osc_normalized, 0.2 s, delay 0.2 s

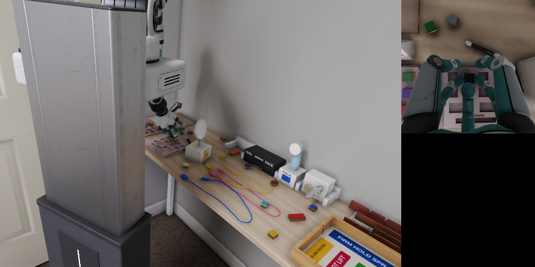R 555 152 41, 44 -20 -88, -88 -30 -37, 37, tips 0 -37 147, 35 -12 147, 13 17 148, 12 -17 93, -14 -5 144. Base. Camera -509 -475 625, 83 38 -42, 45 -89 9

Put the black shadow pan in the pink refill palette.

[-0.004, 0.003, 0.000, -0.019, -0.004, -0.014, 0.56, 0.000, 0.000, 0.000, 0.000, 0.000, 0.000, 0.000, 0.000, 0.000, 0.000, 0.000, 0.000, 0.000, 0.000, 0.000, 0.000, 0.000, 0.000]
